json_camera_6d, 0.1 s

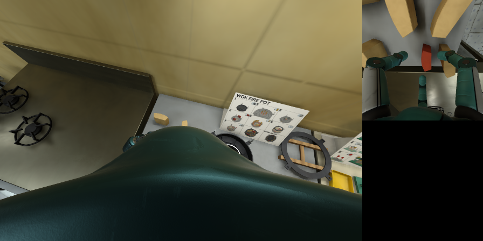R -165 141 762, -10 34 94, -74 60 -29, 73, tips 0 -45 152, 38 22 152, -39 23 152. Base. Camera 912, 0 -41 -91
{"arm": {"position": [-0.165, 0.141, 0.762], "rotation": [0.663, 0.723, -0.192, -0.742, 0.603, -0.291], "gripper": 0.073, "thumb": [0.000, -0.045, 0.152], "index": [0.038, 0.022, 0.152], "middle": [-0.039, 0.023, 0.152]}, "base": [0.000, 0.000, 0.000]}

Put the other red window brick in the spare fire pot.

{"arm": {"position": [-0.187, 0.146, 0.761], "rotation": [0.810, 0.567, -0.149, -0.580, 0.740, -0.341], "gripper": 0.073, "thumb": [0.000, -0.044, 0.152], "index": [0.039, 0.022, 0.152], "middle": [-0.039, 0.023, 0.152]}, "base": [0.000, 0.000, 0.000]}
